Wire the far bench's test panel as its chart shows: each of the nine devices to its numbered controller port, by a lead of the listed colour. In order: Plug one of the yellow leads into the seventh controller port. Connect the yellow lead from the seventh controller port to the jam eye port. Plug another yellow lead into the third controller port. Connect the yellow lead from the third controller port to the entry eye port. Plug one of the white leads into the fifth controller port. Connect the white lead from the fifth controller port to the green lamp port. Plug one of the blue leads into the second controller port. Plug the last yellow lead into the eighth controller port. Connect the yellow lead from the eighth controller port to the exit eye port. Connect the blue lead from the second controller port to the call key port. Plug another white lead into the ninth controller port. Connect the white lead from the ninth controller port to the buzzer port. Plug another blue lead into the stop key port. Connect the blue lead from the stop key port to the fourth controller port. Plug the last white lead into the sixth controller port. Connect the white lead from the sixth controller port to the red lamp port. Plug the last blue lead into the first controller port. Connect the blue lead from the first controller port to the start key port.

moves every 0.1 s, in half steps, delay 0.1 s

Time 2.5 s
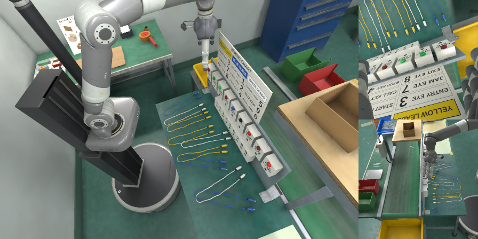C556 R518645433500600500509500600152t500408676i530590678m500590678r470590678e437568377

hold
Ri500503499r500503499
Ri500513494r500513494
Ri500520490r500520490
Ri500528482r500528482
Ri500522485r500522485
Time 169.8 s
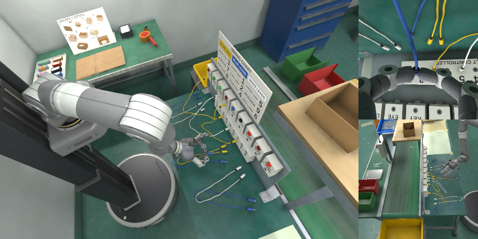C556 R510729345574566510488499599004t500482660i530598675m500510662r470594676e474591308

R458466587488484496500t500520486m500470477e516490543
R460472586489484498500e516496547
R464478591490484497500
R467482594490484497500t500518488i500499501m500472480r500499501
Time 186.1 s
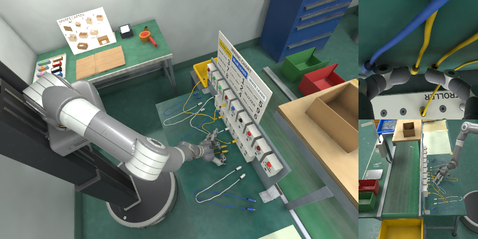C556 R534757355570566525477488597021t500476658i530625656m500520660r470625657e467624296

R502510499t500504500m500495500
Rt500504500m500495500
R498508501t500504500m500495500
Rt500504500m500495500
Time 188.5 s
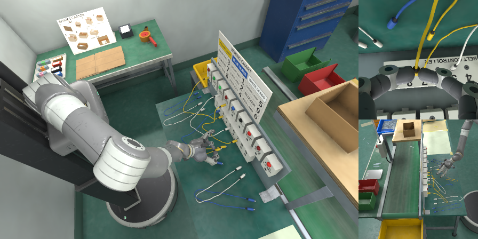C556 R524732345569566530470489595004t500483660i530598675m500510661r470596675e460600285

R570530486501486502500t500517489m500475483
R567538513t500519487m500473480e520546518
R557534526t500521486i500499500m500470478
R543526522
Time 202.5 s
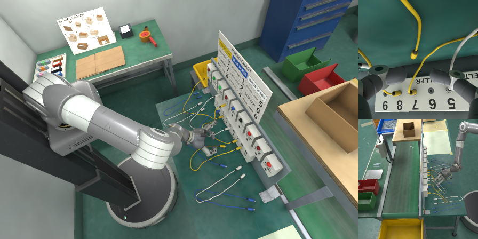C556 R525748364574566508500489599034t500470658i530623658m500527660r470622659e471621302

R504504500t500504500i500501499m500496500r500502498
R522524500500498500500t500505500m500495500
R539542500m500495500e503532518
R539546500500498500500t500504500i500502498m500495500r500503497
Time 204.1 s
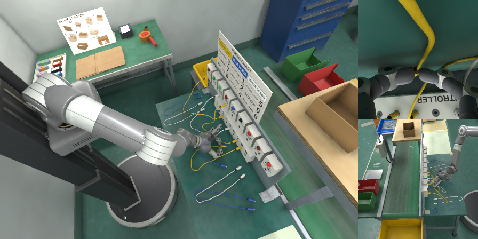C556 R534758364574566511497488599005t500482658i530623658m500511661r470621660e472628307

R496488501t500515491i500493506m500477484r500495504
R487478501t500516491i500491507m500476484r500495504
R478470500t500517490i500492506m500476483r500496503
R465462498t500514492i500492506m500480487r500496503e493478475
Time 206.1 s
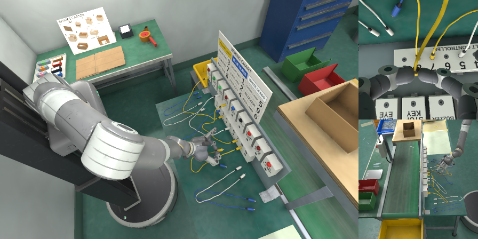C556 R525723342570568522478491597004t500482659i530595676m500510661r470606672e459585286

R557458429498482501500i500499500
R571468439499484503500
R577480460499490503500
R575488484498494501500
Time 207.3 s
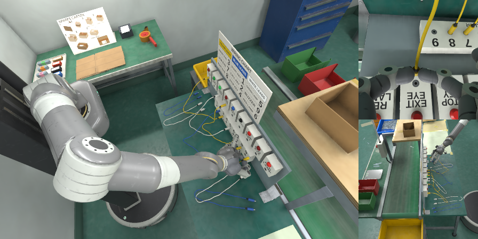C556 R552710324564570532462493592004t500482659i530591677m500510661r470603673e451584277

R510488505502500495500
R519478510503502490500
R520482507i500502499r500503498
R518490508
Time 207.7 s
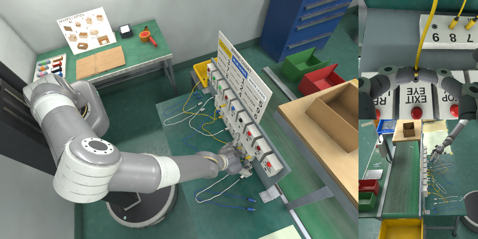C556 R554707325566567532462493592004t500482659i530592677m500510661r470605673e451584278

R513498506
R510500503
R509500501
R508500503501500497500
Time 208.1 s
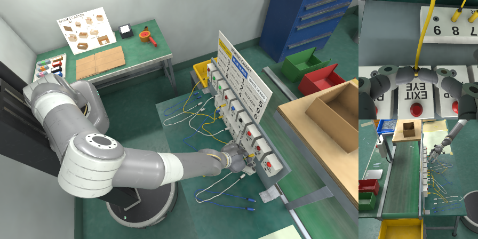C556 R557706326567567532462493592004t500482659i530594676m500510661r470605672e452584279

R505500502507500485500t500511493i500501500m500484490e480540471
R503500501511502472500t500513492m500481488e462570450
R500500500513504467500i500499500m500482488
R501500502513506467500t500510494m500485491
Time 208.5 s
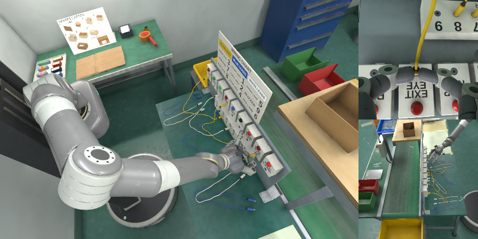C556 R558706327572561534462493592004t500482659i530594676m500510661r470605672e448592274

R501502502513506465500t500511493i500499500m500484490
R501502502513506465500t500513492i500501500m500481488
R501504502513506465500t500515491m500478486
R501504504511504468500t500516489i500501500m500476483
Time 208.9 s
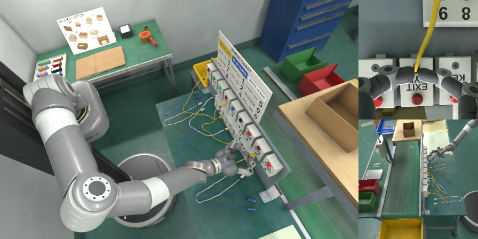C556 R558706327587534535465493593004t500482659i530593676m500510661r470605672e439612266

R506502504507502480500t500519488m500473480
R510500505t500520487m500470478
R513498506e504512505
R516500509
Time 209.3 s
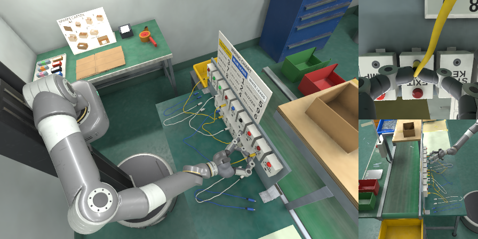C556 R558706327592519535466493594004t500482659i530594676m500510661r470605672e435624265

R520500507
R522500509
hold
hold
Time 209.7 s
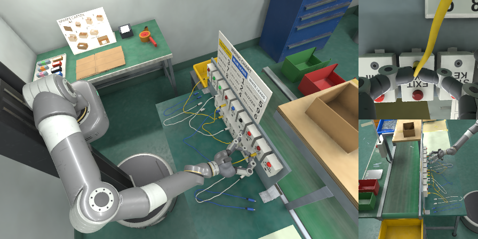C556 R560706327592519535466493594004t500482659i530594676m500510661r470605672e435626265

R510498505
R505498502
R501500502
R499500503
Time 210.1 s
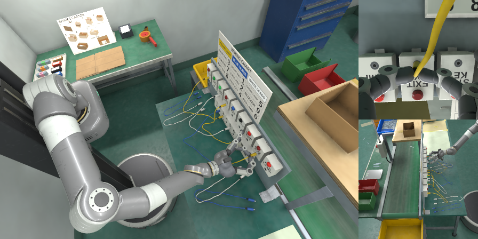C556 R559706327592519535466493594004t500482659i530594676m500510661r470605672e435625265

hold
R501500502
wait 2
R503500501t500518488i500503499m500474480r500505497
R505500502t500507494i500514492m500490490
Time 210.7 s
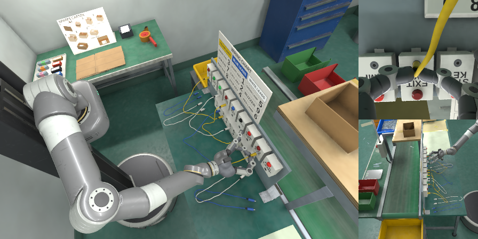C556 R559706327592519535466493594004t500482659i530594676m500510662r470605672e435625265

Rt500493498i500521487m500510497r500511492
R503498501499500503500t500488500i500525484m500517499r500516487
R493494498495500515500t500485501i500519487m500520500
R481490494490498530500t500490501i500511492m500513501
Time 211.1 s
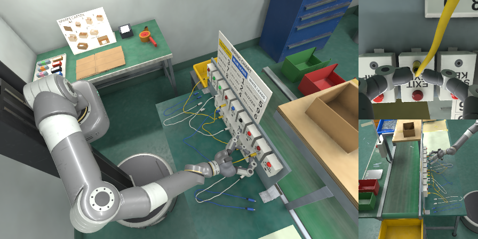C556 R560706327591521535466493594020t500476658i530618662m500520659r470618663e435625265

R469486491487498535500t500496500m500505500r500504496
R461486487487500535500
R451488484492500529500i500501499m500499501r500501499
R442486483497500520500e481428494
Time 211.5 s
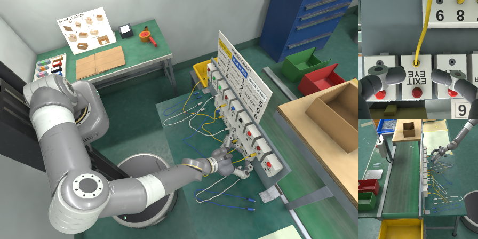C556 R552703325583545532467493594035t500470658i530624658m500529660r470624657e439602266

R426490481499502520500m500499500
R413492484501504519500
R409506502500512517500i500502498
R409522524499520515500
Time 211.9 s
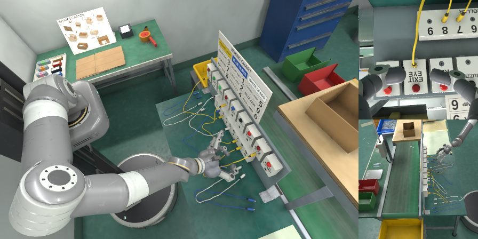C556 R535702321577556530472489595034t500470658i530623658m500527660r470625657e434586265

R415538536501524513500e533492524
R425548544500528511500e536530516
R435560548497530510500e548564518
R445570553497530510500e549588518
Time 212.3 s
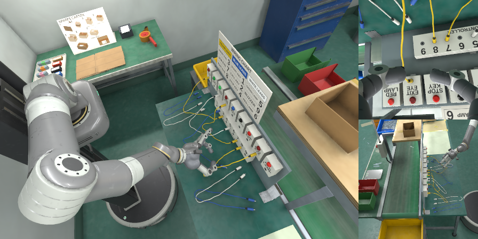C556 R519709328576562517488487598034t500470658i530623659m500527660r470625657e440583269

R460572552499526509500
R471568547498524507500
R480556538498520505500e527590522
R485542529498514505500
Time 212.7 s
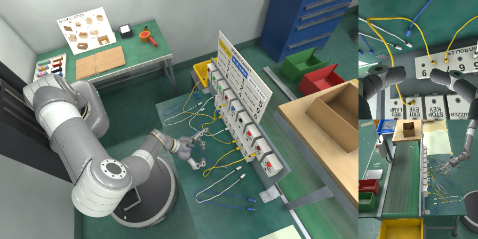C556 R508726339574568500511488599034t500470658i530623659m500527660r470625657e449603273

R490522514499508503500
R497506503
hold
hold
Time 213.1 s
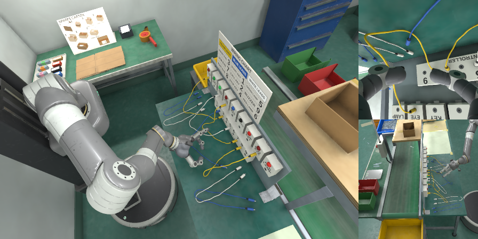C556 R507730342572569496516489598034t500470658i530623659m500527660r470625657e451612275

R501500502
hold
R501500502
R503500501
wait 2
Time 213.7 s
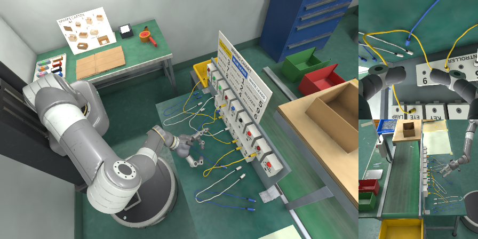C556 R507730342572569496516489598034t500470658i530623659m500527660r470625657e452612276

hold
R510516505500506500500
R523536510501512497500
R534550515499518496500e510580526
R539556513499520496500e510584533
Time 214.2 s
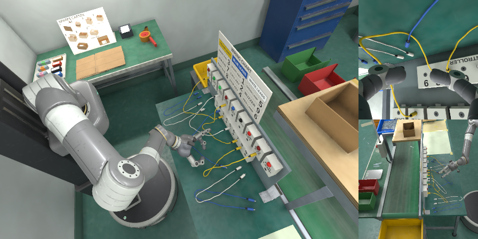C556 R510734343573568493521488597034t500470658i530623659m500527660r470625657e453617278

R541556502499514496500e513562534
R544550487499508498500e510538526
R539540479
R530528478500502500500
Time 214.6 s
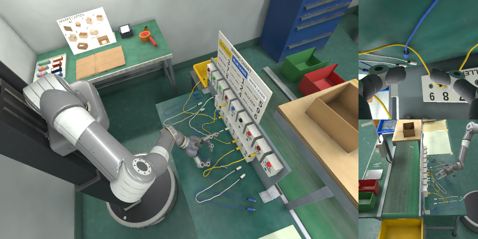C556 R519746343573566484531489594034t500470658i530623659m500527660r470625657e456632285

R517516487
hold
hold
R499498498
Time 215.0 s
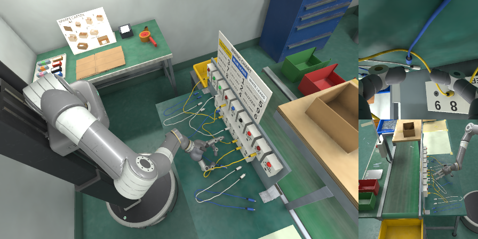C556 R524750340573566483532489594034t500470658i530623659m500527660r470625657e457632286

hold
hold
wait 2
R499500498
hold
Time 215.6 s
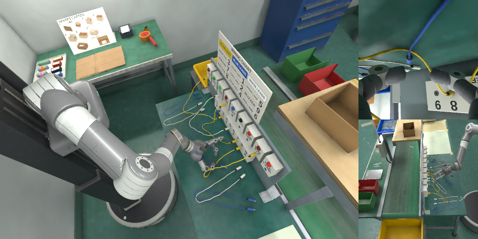C556 R524750340573566483532489594034t500470658i530623659m500527660r470625657e457632286

hold
hold
R511502489
R522506479
R527508475e499496498
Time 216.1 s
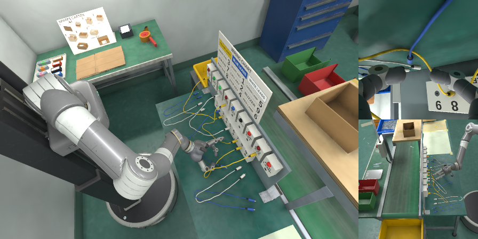C556 R525750339573566483532489594034t500470658i530623659m500527660r470625657e457632286

R526508477
R514506486
R505502496
hold
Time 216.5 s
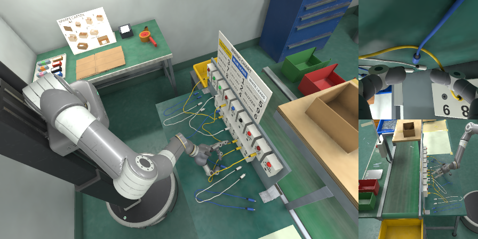C556 R529752335573566483532489594034t500470658i530623659m500527660r470625657e457631286

hold
R506512500500502500500t500504500i500502498m500496500
R511524500t500505500m500495500
R509528501500502500500
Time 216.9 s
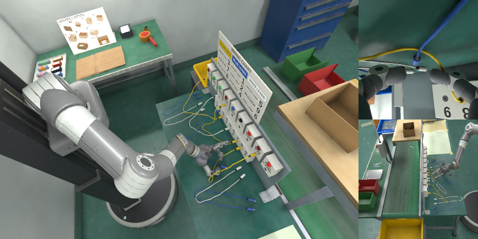C556 R531754334573566483533489594031t500471658i530622659m500526660r470625656e458631287

R506524500500502500500t500504499m500495500
R502518499m500495500e498518505
R500512500t500503500m500495500
Rt500503500m500495500
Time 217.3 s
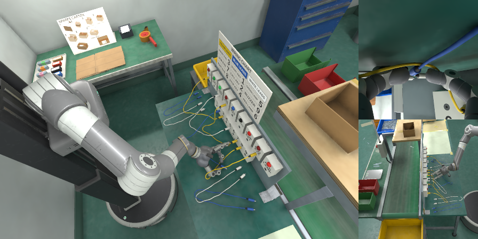C556 R532758335573566482533488594022t500475658i530622659m500521660r470626656e458635289

Rt500503500m500495500
Rt500504500m500495500
Rt500504500m500495500
Rt500504500m500495500
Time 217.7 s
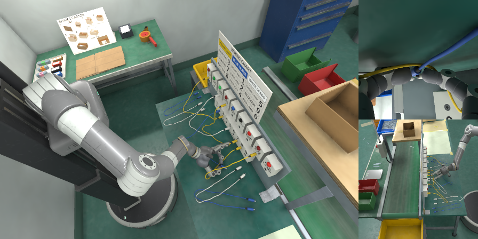C556 R532758334573566483533487593013t500479658i530623659m500515660r470626656e458636289

Rt500504500m500495500
Rt500504500m500495500
Rt500504500m500495500
R498498501t500506497i500500499m500489494r500496504
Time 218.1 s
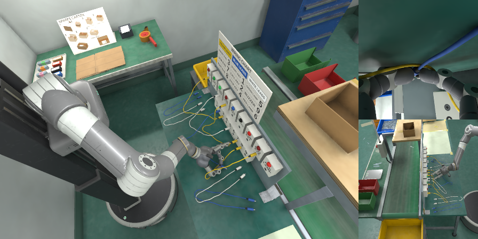C556 R532758334573566483533487593006t500482658i530623659m500511661r470626656e458636289

R496488501t500513492i500497502m500479486r500494506
R491480504t500519488i500494505m500471478r500493506
R483474506i500493505r500493506
R473472519t500520487i500495504m500471478r500492506e491496488
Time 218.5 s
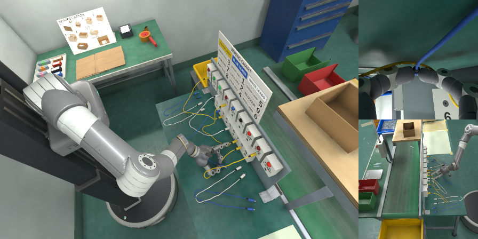C556 R530755335573566482533488594004t500482659i530615665m500510661r470620661e458634288

R468474529i500496503m500471478r500492506
R478484521i500499501r500492506
Rr500492505
Rt500519487i500498501m500472480r500492505
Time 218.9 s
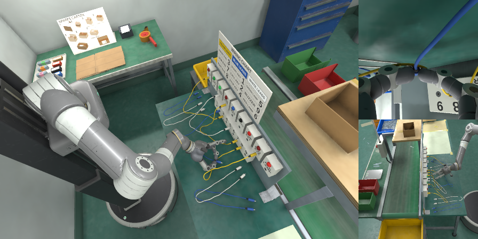C556 R525751339573566482533489594004t500482660i530609669m500510661r470613667e457633286

Rt500516490i500497502m500477485r500492505
Rt500513492i500496502m500482489r500492505
Rt500511493i500496502m500484491r500492505
Ri500499501r500495503
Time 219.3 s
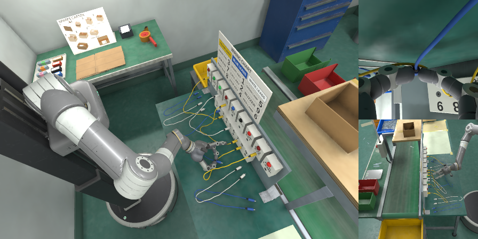C556 R525751339573566482533489594004t500482660i530605672m500510661r470602673e457633287

Ri500497501r500498501
Rr500501499
Ri500499500
Ri500497501r500500499
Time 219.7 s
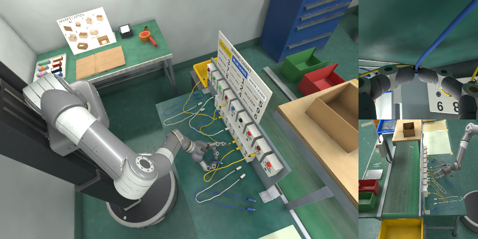C556 R525751339573566482533489594004t500482659i530601674m500510661r470599675e457633287

Ri500495502r500498501
hold
Ri500495502r500496502
Rr500498501
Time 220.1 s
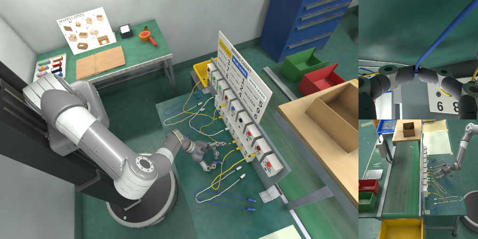C556 R525751339573566482533489594004t500482659i530597675m500510661r470598675e457633287

hold
hold
hold
hold
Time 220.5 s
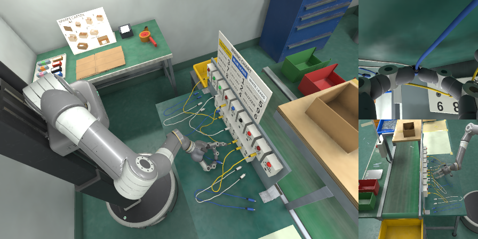C556 R525751339573566482533489594004t500482659i530595676m500510661r470596676e457633287

hold
hold
hold
hold
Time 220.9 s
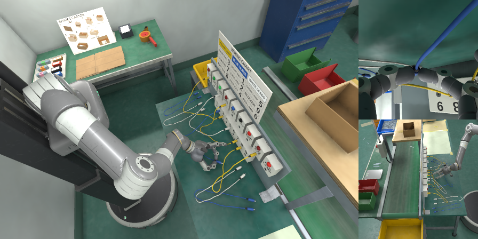C556 R525751339573566482533489594004t500482659i530595676m500510661r470596676e457633287

hold
hold
R483484511500492500500
R465464522500482500500
R457448529497474499500e495452476
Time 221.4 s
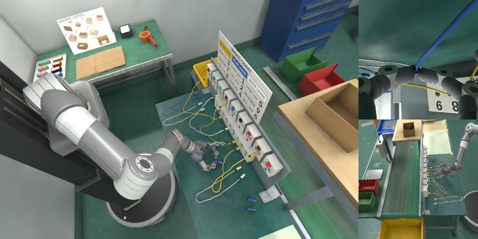C556 R524749340573566484531489594004t500482659i530595676m500510661r470596676e457631286

R458440535497470499500t500513492m500481488r500499500e496446478
R465432543499468498500t500515491m500478486e507430489
R477426547499466498500t500516490m500476484e511418496
R488426552497466499500t500518488m500474481r500499500e515416505
